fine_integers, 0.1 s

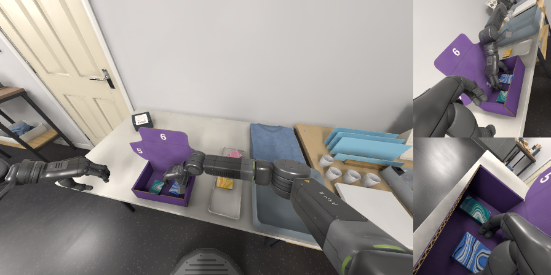R 415 148 798, 1 2 -100, 28 96 2, 71, tips 15 0 124, 24 86 125, 6 87 126, -10 39 63, -22 40 57. L 331 381 968, 13 -23 -97, -49 83 -26, 42, tips 15 -18 124, 24 -75 126, 6 -75 126, -10 -40 66, -22 -39 60. Base. Head 0 41. Camera 88 3 1408, 73 0 -68, 0 -100 0
41507,14809,79751,4459,31041,297,7137,1483,19,12445,2370,8636,12531,593,8675,12553,-979,3892,6338,-2201,3979,5747,33076,38141,96756,-7936,29465,-3896,4173,1511,-1829,12427,2384,-7488,12552,641,-7516,12567,-1020,-3988,6598,-2163,-3902,5960,0,0,0,8,7208

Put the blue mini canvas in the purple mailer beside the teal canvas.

41547,14695,82157,4470,31045,349,7270,1383,19,12445,2367,8601,12527,589,8696,12555,-979,3992,6538,-2101,3979,5847,33117,38133,96751,-7942,29477,-3894,4174,1518,-1825,12428,2381,-7491,12550,638,-7520,12564,-1026,-4025,6621,-2113,-3906,5887,-5,-1,-1,6,7207
